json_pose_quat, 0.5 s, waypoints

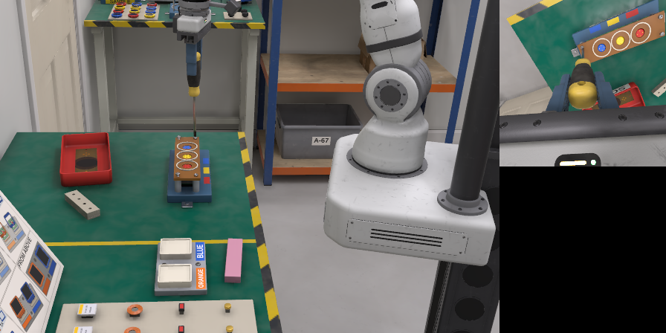R 501 -110 232, 1 0 -100, 1 100 0, 31. Base. Camera 135 1241 691, 15 -88 -45, -98 -19 4
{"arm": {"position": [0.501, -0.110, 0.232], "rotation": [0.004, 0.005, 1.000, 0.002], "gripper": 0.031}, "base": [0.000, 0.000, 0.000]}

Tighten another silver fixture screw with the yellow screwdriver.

{"arm": {"position": [0.500, -0.106, 0.231], "rotation": [0.003, -0.541, 0.841, -0.002], "gripper": 0.000}}
